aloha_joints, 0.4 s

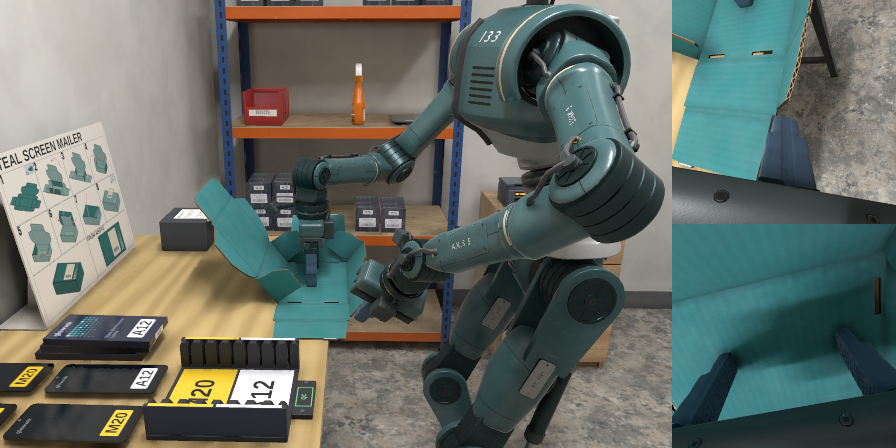R joints 39 10 -58 84 38 -98 55, 430 -29 795, 0 0 -100, 1 -100 0, 89. L joints 25 72 -77 121 31 -16 -29, 332 185 804, 42 -58 -70, -86 0 -51, 0. Torso joints 436. Base. Camera 364 1083 1252, 1 -95 -30, -100 -2 0
[0.441, 1.249, -1.341, 2.108, 0.540, -0.277, -0.510, 0.00, 0.674, 0.178, -1.014, 1.471, 0.656, -1.707, 0.954, 0.81, 0.436, 0.000, 0.000, 0.000]

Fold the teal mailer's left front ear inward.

[0.255, 1.133, -1.212, 2.099, 0.281, -0.342, -0.382, 0.00, 0.666, 0.174, -1.023, 1.442, 0.650, -1.683, 0.946, 0.81, 0.435, 0.000, 0.000, 0.000]
